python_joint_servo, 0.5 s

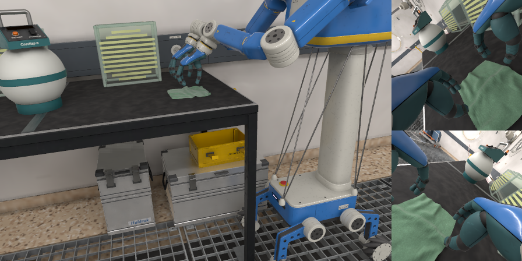R joints 13 38 -13 112 30 -76 31, 556 -250 900, 0 11 -99, 100 -2 -1, 47, tips 15 16 124, 21 78 125, 4 78 125. L joints 50 16 -59 93 21 -79 67, 551 -108 897, -2 -10 -99, -99 17 0, 40, tips 15 -20 124, 21 -75 125, 4 -75 125. Torso joints 659. Base. Camera 818 1095 1172, -21 -90 -37, -97 25 -6
right.servo_j([0.233, 0.671, -0.223, 1.960, 0.531, -1.333, 0.548])
right.gripper.move(0.047)
right.move_thumb(0.015, 0.016, 0.124)
right.move_index(0.021, 0.078, 0.125)
right.move_middle(0.004, 0.078, 0.125)
left.servo_j([0.881, 0.272, -1.028, 1.624, 0.362, -1.378, 1.164])
left.gripper.move(0.040)
left.move_thumb(0.015, -0.020, 0.124)
left.move_index(0.021, -0.075, 0.125)
left.move_middle(0.004, -0.075, 0.125)
torso.move(0.659)
base.move(0.000, 0.000, 0.000)

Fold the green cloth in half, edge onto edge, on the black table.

right.servo_j([0.232, 0.671, -0.224, 1.959, 0.530, -1.331, 0.547])
right.move_thumb(0.015, 0.017, 0.124)
right.move_middle(0.004, 0.077, 0.125)
left.servo_j([0.861, 0.372, -1.091, 1.721, 0.497, -1.184, 0.888])
left.gripper.move(0.027)
left.move_thumb(0.015, -0.026, 0.124)
left.move_index(0.021, -0.067, 0.125)
left.move_middle(0.004, -0.068, 0.125)
